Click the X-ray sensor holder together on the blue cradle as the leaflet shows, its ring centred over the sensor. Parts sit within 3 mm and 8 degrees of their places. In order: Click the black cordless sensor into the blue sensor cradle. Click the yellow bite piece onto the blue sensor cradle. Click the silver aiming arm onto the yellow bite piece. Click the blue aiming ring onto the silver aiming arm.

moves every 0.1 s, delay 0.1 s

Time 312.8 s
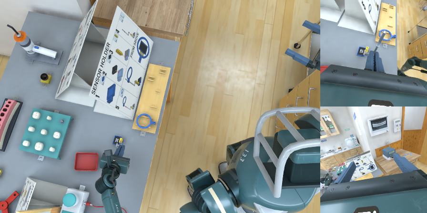C574 R604717370417506556556499583110e686778354 L458826298517567572597500477003e478768193

hold
hold
hold
L503502508500501500500
L506505515500502500500e486486514
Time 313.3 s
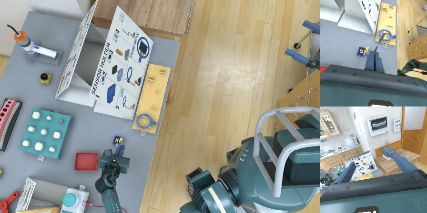C574 R604717370417506556556499583110e686778354 L458826298517567572597500477003e478768193

L506507515500502500500e485484516
L504508510500502500500
L502506505
L501504502
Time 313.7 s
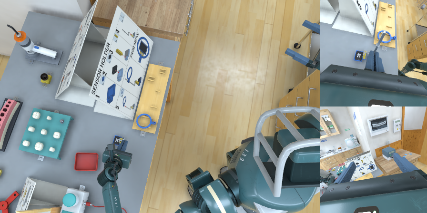C574 R604717370417506556556499583110e686778354 L460829304520567571597499474003e473763199

hold
L500501500
hold
hold
L500501500
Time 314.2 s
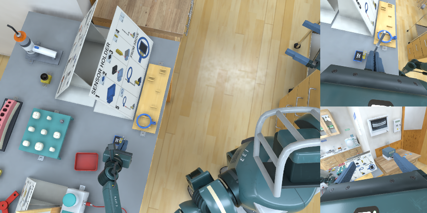C574 R604717370417506556556499583110e686778354 L460830304520567572597499474003e472763200

L500502500e498496502
L500503500e497494503
L500504500
L501504500
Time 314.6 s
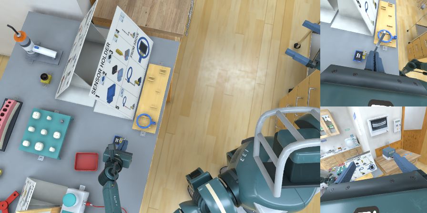C574 R604717370417506556556499583110e686778354 L460831304520567571597499474003e472761201

L501503500
L500503500
L500504500
hold
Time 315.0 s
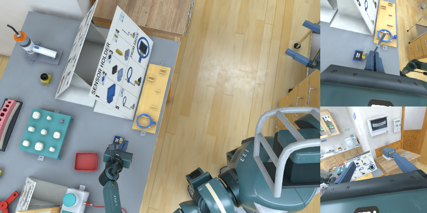C574 R604717370417506556556499583110e686778354 L460832304520567572597500474003e471761202

hold
L500507501
L500511502
L500514502
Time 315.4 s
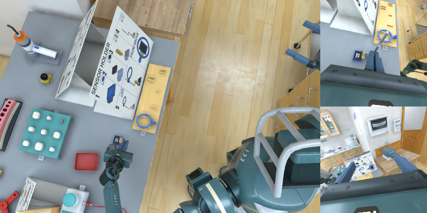C574 R605717370417506556556499583110e686778354 L461833305519566572597501474003e471761202

L500515502
L500511501
hold
hold
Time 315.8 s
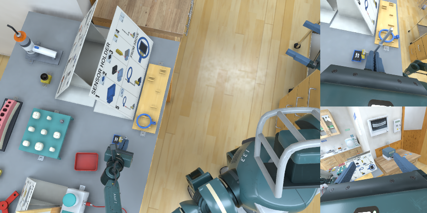C574 R605717370417506556556499583110e686778354 L460835305518565573597502474003e470760204

L501504499
L501499500
L501495500
L501491500
